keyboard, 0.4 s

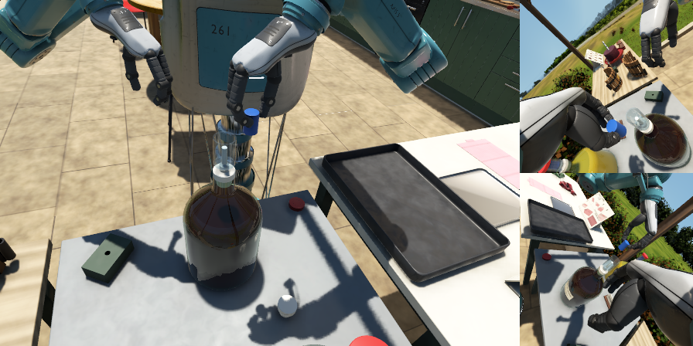R -184 275 526, 0 100 0, 82 0 -57, 55, tips 15 11 124, 21 82 125, 4 82 125. L 11 237 409, -1 100 0, 79 0 62, 20, tips 15 -28 125, 21 -64 126, 4 -63 125. Base. Camera 671, 6 66 75, 100 -9 0

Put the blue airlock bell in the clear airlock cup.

L> a36 f14 w12 e2 x2
